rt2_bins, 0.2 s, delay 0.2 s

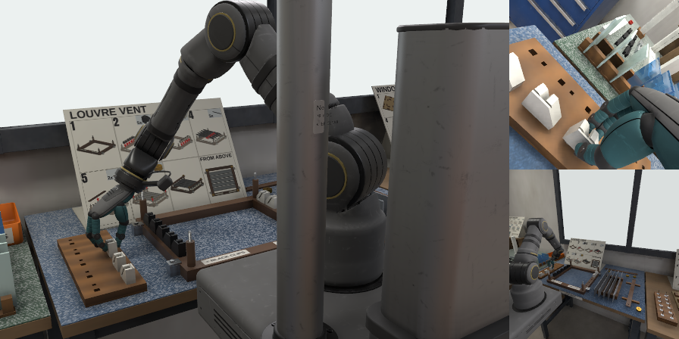R 437 252 42, 0 0 -100, 0 100 0, 11, tips 13 28 104, 18 51 105, 4 51 105. Base. Camera -446 440 421, 83 -49 -26, -51 -86 -1

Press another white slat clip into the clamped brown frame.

0 129 105 142 128 128 128 255 128 125 130 128 129 129 128 129 128 128 128 128
